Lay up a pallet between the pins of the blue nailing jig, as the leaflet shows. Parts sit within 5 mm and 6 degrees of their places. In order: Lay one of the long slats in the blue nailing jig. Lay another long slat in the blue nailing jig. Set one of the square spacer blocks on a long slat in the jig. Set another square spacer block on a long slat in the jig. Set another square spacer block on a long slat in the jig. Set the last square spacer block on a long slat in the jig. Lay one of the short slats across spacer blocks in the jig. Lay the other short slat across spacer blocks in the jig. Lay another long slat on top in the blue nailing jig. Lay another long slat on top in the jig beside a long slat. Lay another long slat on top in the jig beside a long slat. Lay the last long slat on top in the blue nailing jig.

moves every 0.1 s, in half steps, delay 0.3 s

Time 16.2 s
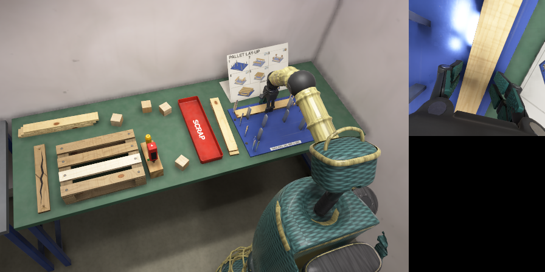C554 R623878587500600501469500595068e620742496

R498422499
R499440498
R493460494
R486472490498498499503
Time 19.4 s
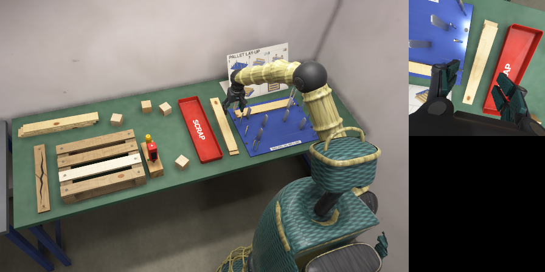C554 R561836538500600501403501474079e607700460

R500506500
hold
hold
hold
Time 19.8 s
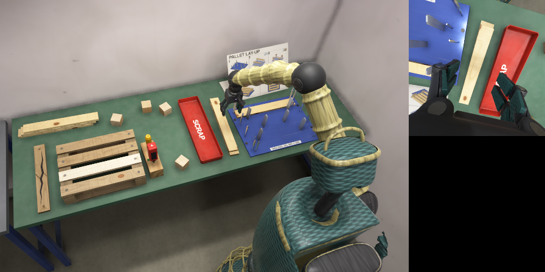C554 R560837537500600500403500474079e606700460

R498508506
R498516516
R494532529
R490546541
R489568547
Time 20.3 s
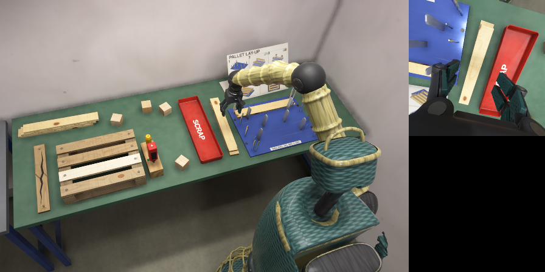C554 R559838538500600500403500474079e606702462

R486584548500500500500
R489598540
R492602529
R496596515
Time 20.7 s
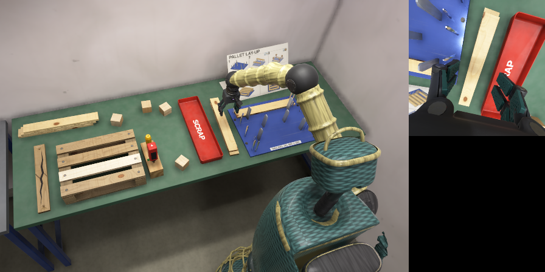C554 R557850547500600500403500474079e603716472

R499586504
R501568498
R501550498
R500532500
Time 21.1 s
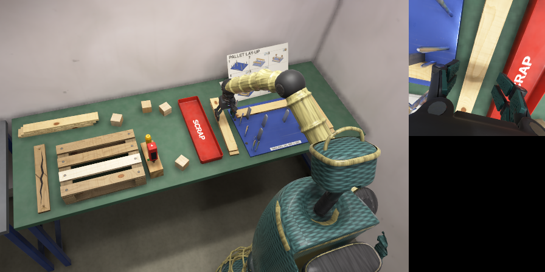C554 R556871553501600499403500474079e599731480

R498522499
R498512499
R501504498
hold
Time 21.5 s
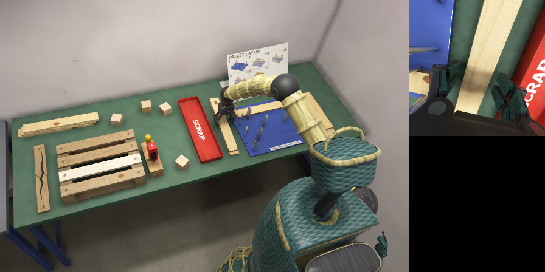C554 R556881553500600500403500475079e598737483

R501498498500500500464
hold
hold
hold
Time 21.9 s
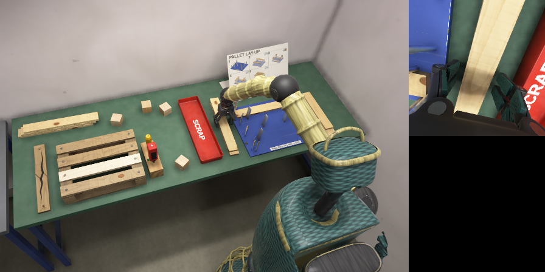C554 R556882553500600500403500475079e598737483

R500500500
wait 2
R500492500
R500478500
R500456500500502500500
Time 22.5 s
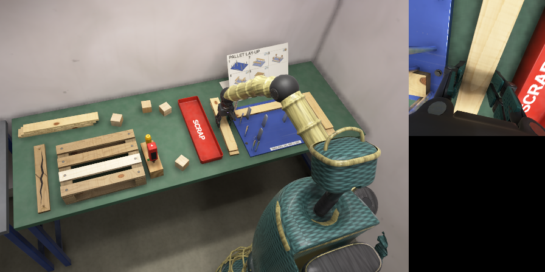C554 R556882553500600500403500475055e598737483

R502436499500504500500
R511414497500512500500
R520404495500520500500
R529408492500528500500
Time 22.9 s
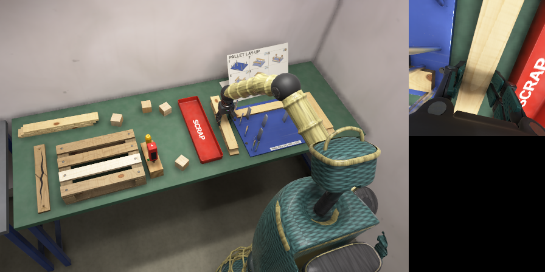C554 R556874553500600500403500476055e599731480

R539420488498534499500
R547432486498536499500
R554442486500536500500
R561452484500536500500
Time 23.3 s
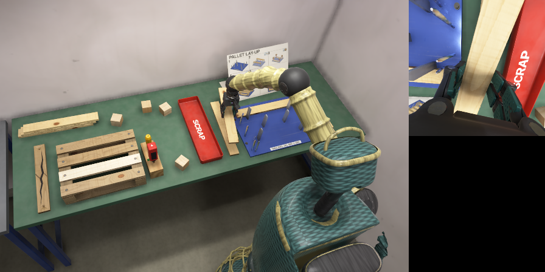C554 R562855551500600500400500496055e602716472

R566460481499536498500
R570468480499538498500
R572476479500536500500
R575482478500536500500
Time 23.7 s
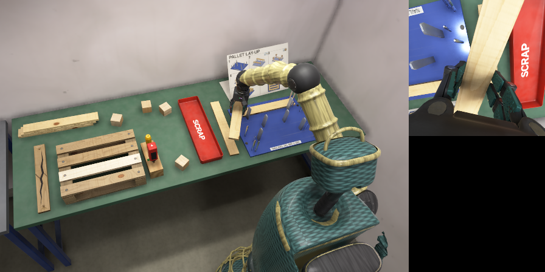C554 R575844547500600500403500523055e606705465

R575486478500536500500
R575490478499536498500
R574494479499536498500
R574498479501536498500
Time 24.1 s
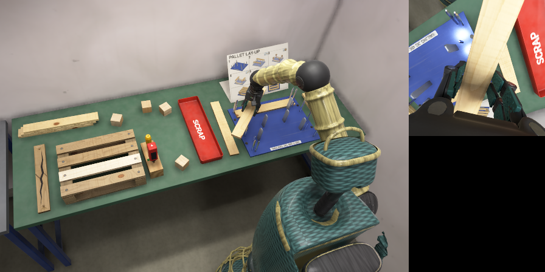C554 R592841543499600500413499550055e611698461

R575500478500536500500
R575500478500536500500
R575502478500536500500
R575504478499536498500
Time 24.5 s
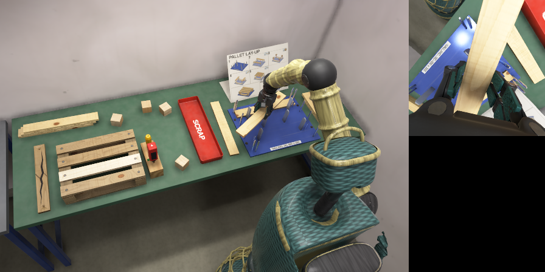C554 R608840539500600500430500572055e615694458

R577506478499536498500
R584512476501534498500
R587518473500528500500
R577526476500520500500
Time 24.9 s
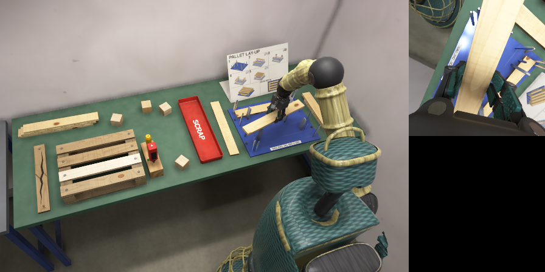C554 R625841534500600500453500588055e619691458

R557532483500512500500
R532530490
R512522495501502498500
R501512498
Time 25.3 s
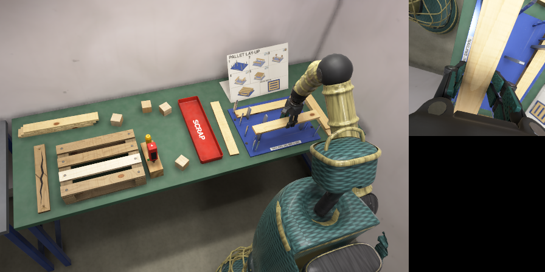C554 R641847530499600500468500595055e627691463

R498506499
R500502500
R500502500
hold
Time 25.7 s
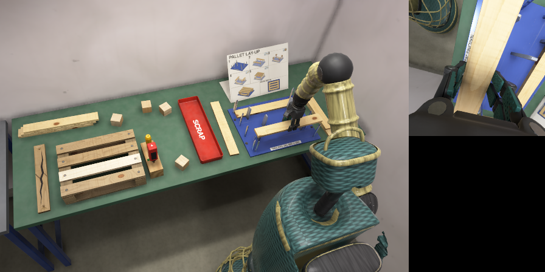C554 R643851529500600500469500595055e628693465

hold
hold
hold
R500506500
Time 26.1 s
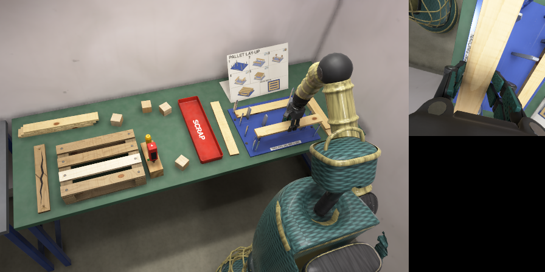C554 R643851529500600500469500595055e628693465

R499516502
R498524501
R498528499
R501528498
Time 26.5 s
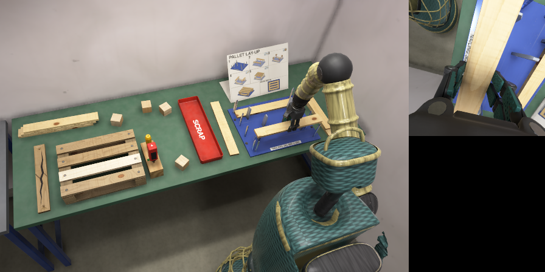C554 R643853529500600500469500595055e628694467

R500524500
R500526500
R501534498
R501548498
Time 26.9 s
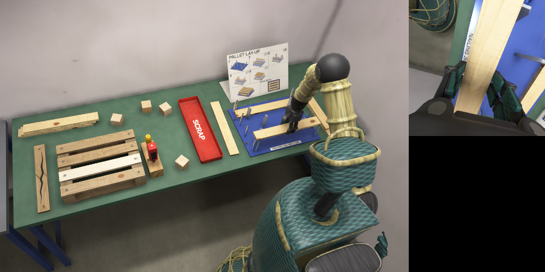C554 R642859530500600500469500595055e629698471

R498558499
R498562499
R500560500
R501550498
